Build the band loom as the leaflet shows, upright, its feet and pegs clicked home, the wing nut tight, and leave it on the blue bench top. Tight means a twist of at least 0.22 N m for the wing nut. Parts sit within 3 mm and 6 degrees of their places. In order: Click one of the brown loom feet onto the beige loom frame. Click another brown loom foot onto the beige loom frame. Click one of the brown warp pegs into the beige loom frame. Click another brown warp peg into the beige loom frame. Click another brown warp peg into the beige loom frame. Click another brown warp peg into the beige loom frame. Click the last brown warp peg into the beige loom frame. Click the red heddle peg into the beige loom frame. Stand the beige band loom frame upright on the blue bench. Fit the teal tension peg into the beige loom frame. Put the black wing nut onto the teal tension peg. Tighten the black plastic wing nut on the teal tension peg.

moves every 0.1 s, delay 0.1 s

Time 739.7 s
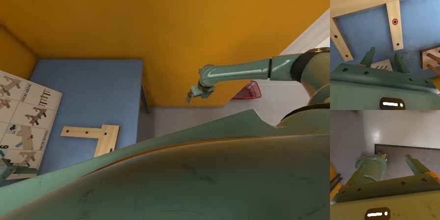C568 R550661339501600500595499530110e607567309 L385624237513599493452500412054e405580172

hold
hold
hold
L502499498500499500500
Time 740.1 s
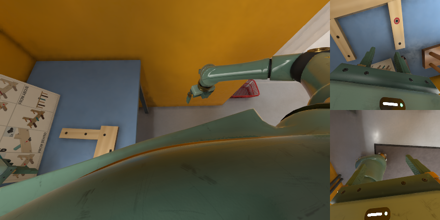C568 R550661339501600500595499530110e607567309 L385624237513599493452500412054e405581172

L503498496499495500500
L503497493498490500500
L504495488497483500500
L504492483496476500500
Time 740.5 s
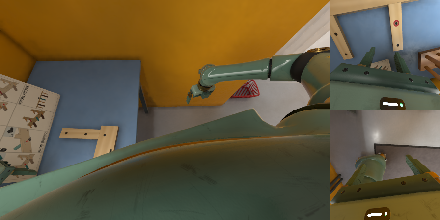C568 R550661339501600500595499530110e607567309 L385623235514599492461498408054e404579170

L501490478495467500500e498485490
L498490476494461500500e499484489
L494492475493458500500e497483490
L489494475492457500500e494482492
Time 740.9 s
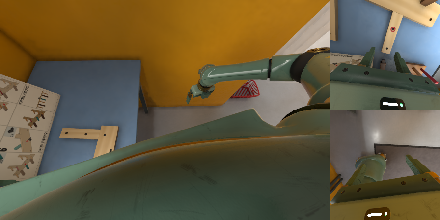C568 R550661339501600500595499530110e607567309 L385619226518598493511491401054e406572163

L484496476492456500500e492483496
L481497478492457500500e492491501
L479499479491457500500e491498505
L477501480491457500500e488499508
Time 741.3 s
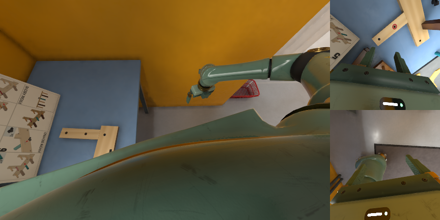C568 R550661339501600500595499530110e607567309 L377617216523597494567480429054e408565158

L474503483491456501500e486501511
L472504485491456501500e482500513
L472506487491457501500e479501516
L472508489491457500500e479505519
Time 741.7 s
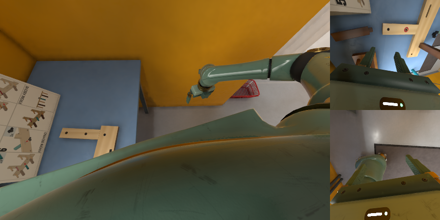C568 R550661339501600500595499530110e607567309 L363618209526596497596473495054e405563159

L472510491492457500500e477504521
L472512494492457500500e474499522
L474515497491457499500e472498525
L475517500491457499500e472499527
